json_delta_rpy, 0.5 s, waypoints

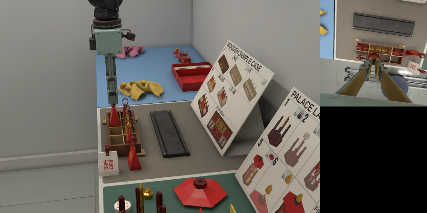R 658 484 143, 0 0 -100, 0 -100 0, 10. Camera 644 -803 651, 12 91 -40, 99 -15 -3

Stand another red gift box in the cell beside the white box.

{"arm": {"position": {"x": 0.0, "y": 0.0, "z": -30.5}, "grip": 0.05}}
